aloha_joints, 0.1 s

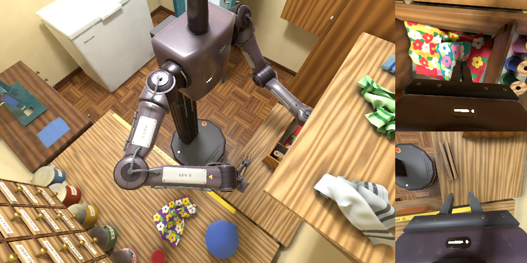R joints 85 67 -101 109 -58 0 39, 470 -238 1004, 16 29 -94, 99 1 17, 36. L joints 37 6 -25 62 -18 -83 42, 656 156 932, 26 21 -94, 10 -98 -19, 4. Torso joints 861. Base. Camera 444 -447 1879, -29 30 -91, 77 64 -4
[0.643, 0.097, -0.443, 1.076, -0.313, -1.447, 0.731, 0.04, 1.491, 1.166, -1.771, 1.905, -1.004, -0.008, 0.672, 0.33, 0.861, 0.000, 0.000, 0.000]

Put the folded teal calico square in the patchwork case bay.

[0.643, 0.080, -0.454, 1.041, -0.302, -1.405, 0.733, 0.00, 1.491, 1.165, -1.771, 1.906, -1.005, -0.009, 0.673, 0.33, 0.861, 0.000, 0.000, 0.000]
